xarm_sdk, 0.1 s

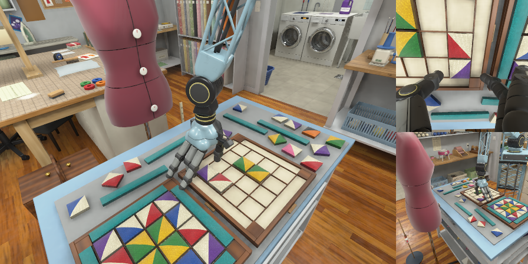R 614 -238 74, 2 2 -100, 59 81 3, 85, tips 0 -55 176, 30 119 162, 0 53 178, -30 124 157. Base. Camera 499 240 563, 22 -78 -58, -97 -24 -5
arm.set_servo_cartesian([614.2, -238.4, 73.5, 178.4, 0.1, 143.8])
arm.set_gripper_position(473)
arm.move_thumb(0.0, -55.1, 176.1)
arm.move_index(30.3, 118.5, 162.3)
arm.move_middle(0.0, 53.0, 178.1)
arm.move_ring(-30.3, 124.4, 157.2)
base.move(0.0, 0.0, 0.0)

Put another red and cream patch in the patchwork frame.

arm.set_servo_cartesian([646.2, -229.1, 83.4, 178.4, 0.1, 138.8])
arm.set_gripper_position(477)
arm.move_thumb(0.0, -54.7, 176.1)
arm.move_index(30.3, 124.3, 156.6)
arm.move_middle(0.0, 53.6, 178.1)
arm.move_ring(-30.3, 124.7, 156.9)
